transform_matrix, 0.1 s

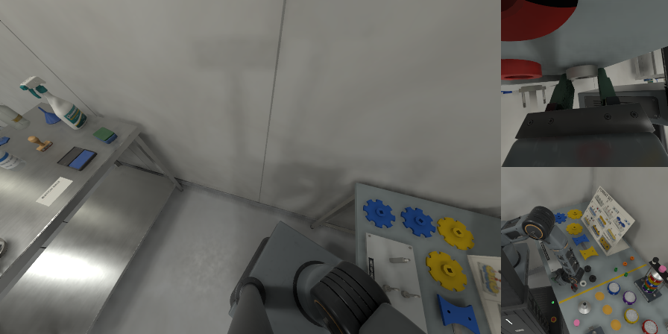R -21 -262 876, 42 57 -70, -81 59 -1, 40. Base. Camera -4 203 1600, 43 28 -86, 55 -84 0
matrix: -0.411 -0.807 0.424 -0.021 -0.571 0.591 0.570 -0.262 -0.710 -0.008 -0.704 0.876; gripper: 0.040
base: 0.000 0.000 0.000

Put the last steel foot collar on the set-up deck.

matrix: -0.412 -0.807 0.423 -0.020 -0.573 0.591 0.569 -0.263 -0.709 -0.008 -0.705 0.905; gripper: 0.030
